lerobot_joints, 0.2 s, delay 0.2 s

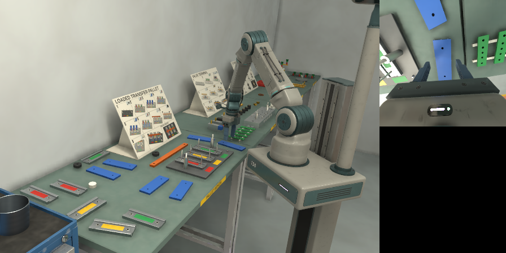R joints 80 42 -14 110 19 31 -49, 51 -481 52, 0 1 -100, -85 -53 -1, 65. Torso joints 602. Base. Camera 944 1000 691, -38 -86 -33, -92 39 7
{"j1.pos": 80.1, "j2.pos": 42.2, "j3.pos": -14.1, "j4.pos": 109.6, "j5.pos": 19.2, "j6.pos": 30.8, "j7.pos": -49.4, "grip.pos": 59, "t1.pos": 602.3, "forward.pos": 0.0, "left.pos": 0.0, "turn_left.pos": 0.0}

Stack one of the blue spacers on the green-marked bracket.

{"j1.pos": 80.3, "j2.pos": 42.7, "j3.pos": -13.8, "j4.pos": 109.8, "j5.pos": 19.3, "j6.pos": 30.0, "j7.pos": -49.6, "grip.pos": 59, "t1.pos": 602.3, "forward.pos": 0.0, "left.pos": 0.0, "turn_left.pos": 0.0}
